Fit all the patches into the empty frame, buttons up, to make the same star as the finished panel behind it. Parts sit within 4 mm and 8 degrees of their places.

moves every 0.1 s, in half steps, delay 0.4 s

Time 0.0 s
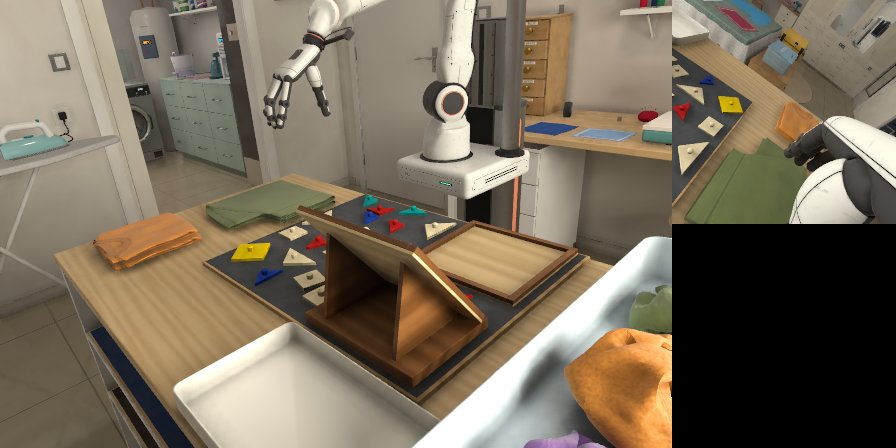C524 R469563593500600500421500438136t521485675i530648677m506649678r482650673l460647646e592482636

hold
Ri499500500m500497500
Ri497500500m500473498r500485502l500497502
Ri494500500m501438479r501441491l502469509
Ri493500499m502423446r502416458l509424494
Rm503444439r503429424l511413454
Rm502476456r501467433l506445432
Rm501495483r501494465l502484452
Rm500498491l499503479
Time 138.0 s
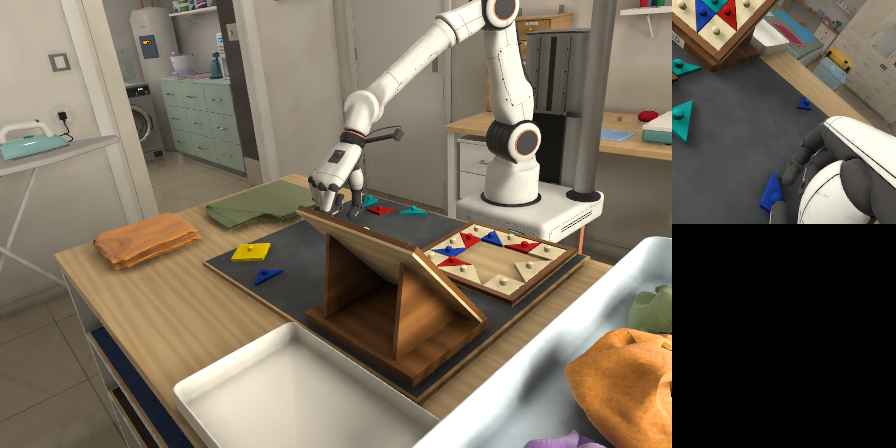C524 R493619524500600500433500426010t525544655i525589657m508561605r486557594l470556585e598505580

Rt500497500i500495500
Rt500499499i500499499
Rt500502498i500498498m500500499r500500498l500500499
Ri500498498m501500496r500500496l500500496
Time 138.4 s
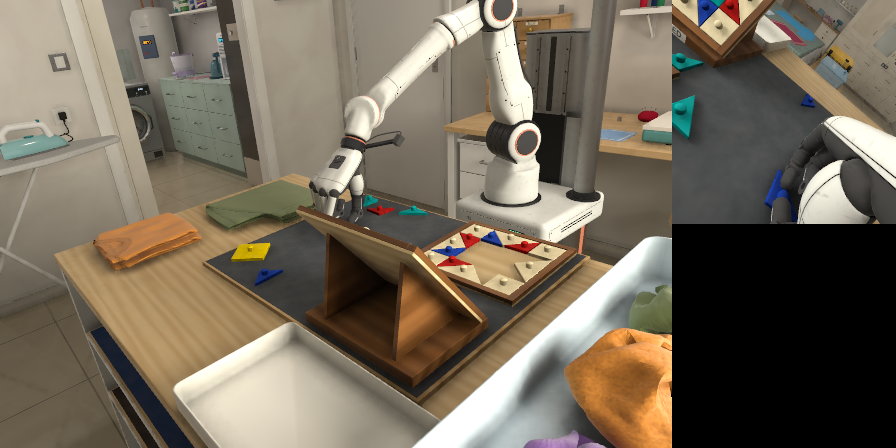C524 R493622524501600500433501426002t525549655i526583657m508561605r486557594l470556585e596505580

Rt500504499i500497499m501500495r500500496l501500496
R500490500m500500495r500500496l501501496
R500480500t500502500m500500495r500500496l501501496
R504470495t500502500m500500496r500500496
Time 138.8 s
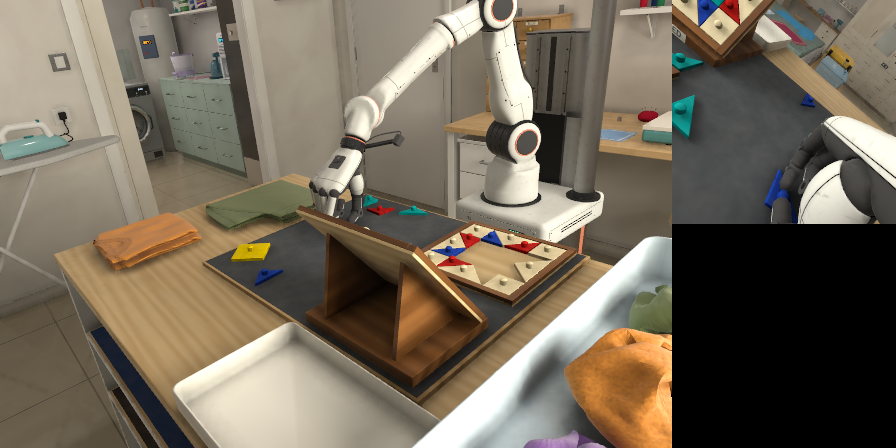C524 R493622524501600500433501426001t525548654i526581656m509561604r486557593l470556584e596506580

R508466490i500497499m500501496r500501497l500501497
R517464473t500503499r500501498
R528468455
R544480433500502500500r499502498
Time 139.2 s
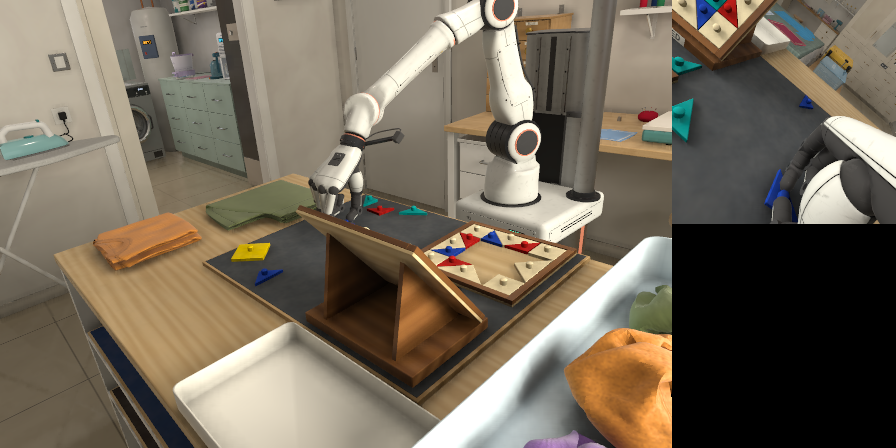C524 R493620524501600500433501426000t524549654i526580656m509562598r486557587l470557578e597505580

R556494419
R562500413500502500500
R563500415500502500500
R567498417
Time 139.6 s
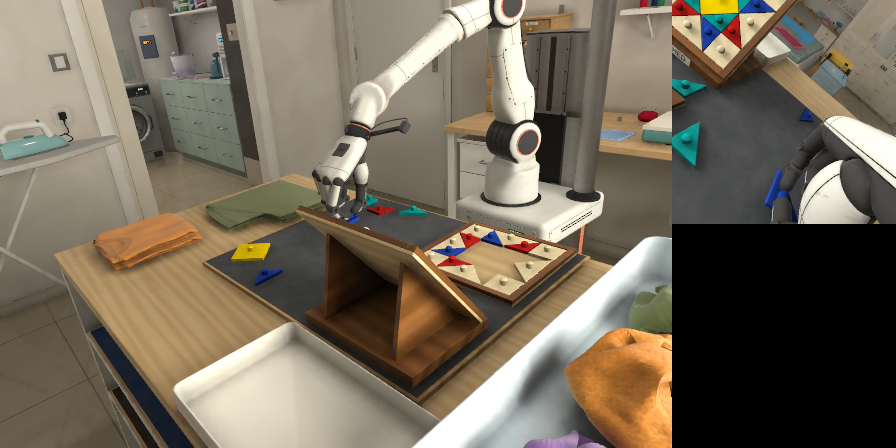C524 R497613517500600500433501426001t524549654i526580657m509563595r486558585l470558576e601504580

R569498418497504499500
R571498421
R574498422
R578498424499502498500
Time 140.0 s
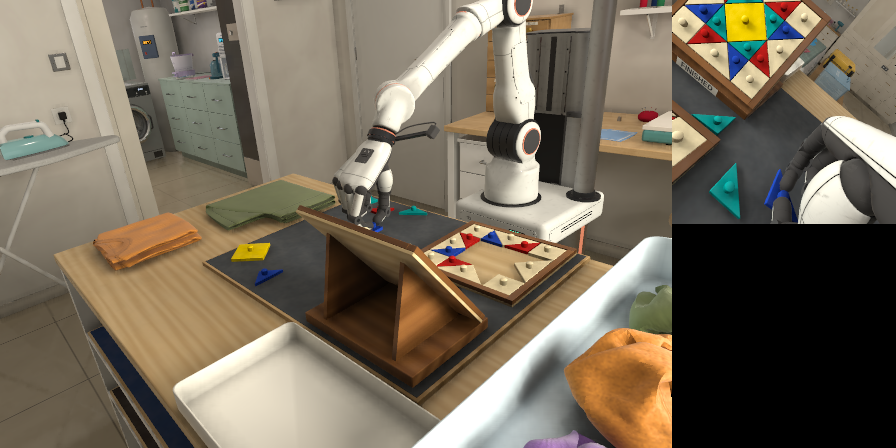C524 R511613498500600502432501427001t524549654i526580657m509563595r486559584l470558576e605504579

R582498427499504498500
R582498431
R583498433497502499500
R584500435
